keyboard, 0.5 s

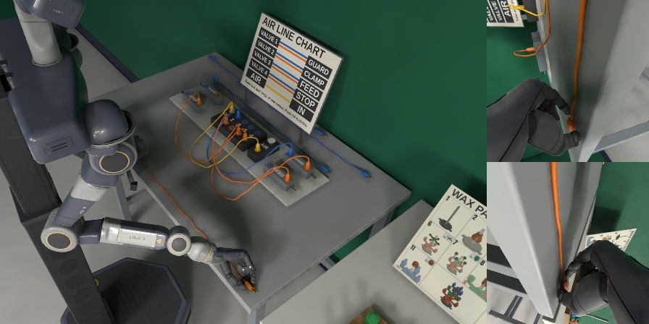R 27 1119 651, 52 57 -64, 78 -1 63, 7, tips 15 32 123, 15 65 124, 6 44 72, -10 40 64, -21 40 58. L -403 1120 1198, -51 57 64, -78 0 -62, 16, tips 14 -25 124, 15 -68 125, 6 -44 74, -10 -41 66, -21 -39 59. Base. Camera 1980, 1 70 72, 100 -1 0

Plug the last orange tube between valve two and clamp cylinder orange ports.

R> x7 thumb 3 25 -13 index 4 -26 -13 middle 0 0 -5 ring 0 0 -4 little 0 1 -3 L> x16 thumb 4 -42 -16 index 7 40 -17 middle 0 0 -4 ring 0 0 -2 little 0 0 -3
